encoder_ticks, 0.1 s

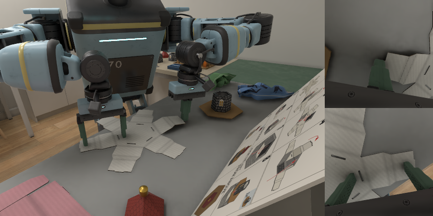R joints 120 37 -95 122 -96 87 -95, 414 -130 15, 0 -2 -100, 2 -100 2, 98. L joints 127 40 -102 125 87 -77 85, 409 135 23, 1 -6 -100, 1 -100 6, 0. Torso joints 317. Base. Camera 919 -150 337, -84 33 -44, 38 93 -1
3411,2467,962,3438,953,3032,963,98,3491,2508,888,3472,3037,1170,3018,0,317,0,0,2048

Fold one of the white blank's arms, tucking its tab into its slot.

3407,2456,951,3431,945,3037,968,100,3465,2576,925,3494,3048,1248,2970,0,317,0,0,2048
